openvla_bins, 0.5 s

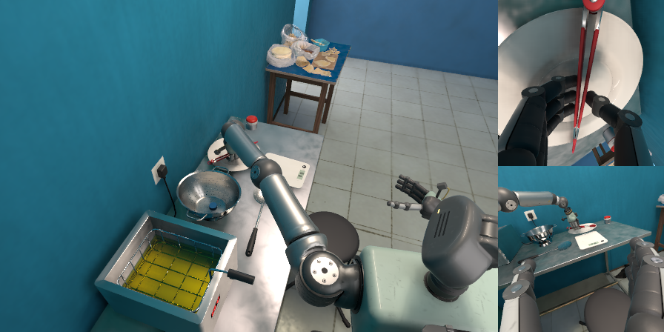R 530 96 1098, -83 -35 44, 56 -46 69, 126, tips 0 -75 145, 23 74 147, 0 74 147, -23 74 147. L -86 -59 1449, -13 38 92, -55 -80 25, 8, tips 0 13 144, 23 -11 146, 0 -12 145, -23 -13 145. Camera 1013, 2 -72 -70

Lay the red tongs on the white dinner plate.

128 128 128 128 128 128 255 128 128 128 128 128 128 128 128 128 128 128 128 128 128 128 128 128 128 20 128 136 132 128 121 130 128 123 130 128 123 129
